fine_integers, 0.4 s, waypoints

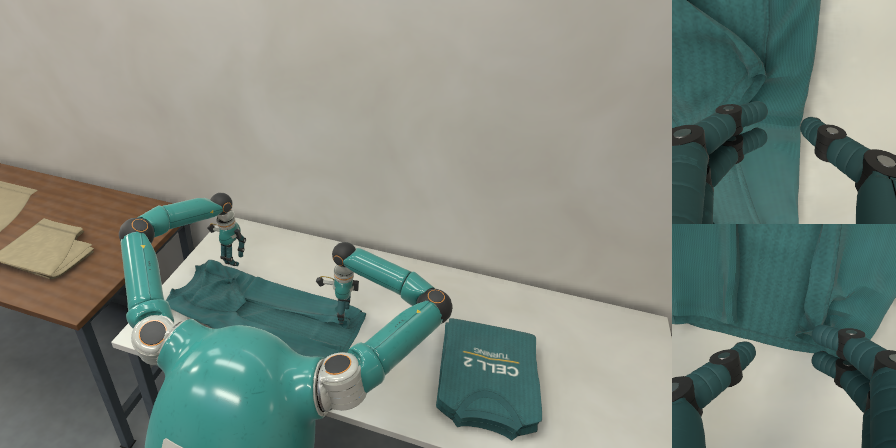R 466 -113 104, 0 0 -100, 98 21 0, 43, tips 0 -31 146, 12 29 147, -12 30 147. L 570 309 119, 8 -10 -99, 99 -11 9, 25, tips 0 22 146, 12 -21 147, -12 -21 146. Base. Camera -655 -458 1319, 76 25 -60, 33 -94 2
46650,-11256,10382,19725,24445,15,4328,0,-3096,14571,1151,2934,14696,-1152,2951,14693,57034,30916,11884,22474,20123,-123,2518,0,2166,14553,1151,-2060,14678,-1151,-2063,14648,0,0,0

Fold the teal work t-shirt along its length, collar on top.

49825,-12275,10075,13268,28411,-9,4359,0,-3151,14560,1151,2952,14689,-1151,2960,14712,57030,30912,11887,22474,20123,-125,2506,0,2218,14535,1151,-2049,14683,-1151,-2070,14631,-16,-2,0
